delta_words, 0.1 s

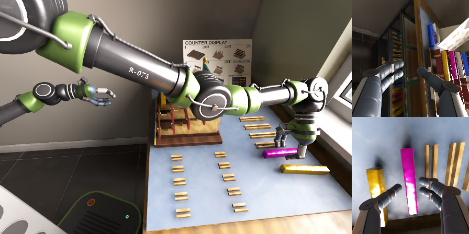R 414 480 386, -1 100 9, -10 -9 99, 36, tips 0 -27 146, 12 26 147, -12 26 147. L -316 428 655, 59 62 52, 76 -65 -7, 28, tips 0 23 146, 12 -22 147, -12 -22 146. Base. Camera 523, 0 64 77, 100 -1 0

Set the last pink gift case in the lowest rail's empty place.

R down 4 away 1 tipaway 0 close 1t500500500i500500500m500500500 L right 0 close 1t500500500i500500500m500500500 B500500500
